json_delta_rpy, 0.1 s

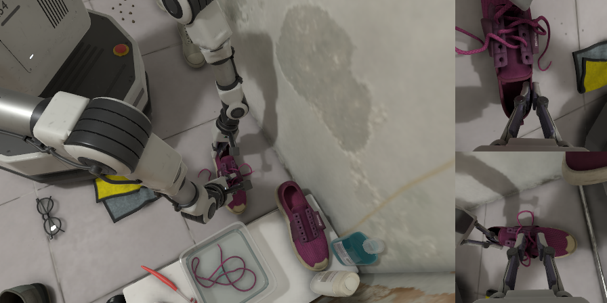R 623 -89 114, 25 63 -74, 65 -67 -36, 22. L 538 6 63, -11 -35 -93, -85 -45 27, 4. Camera 648 -360 947, -8 40 -91, 95 32 5

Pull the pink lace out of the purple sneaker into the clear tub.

{"right": {"position": {"x": 2.2, "y": 1.7, "z": 2.2}}, "left": {"grip": 0.00}}
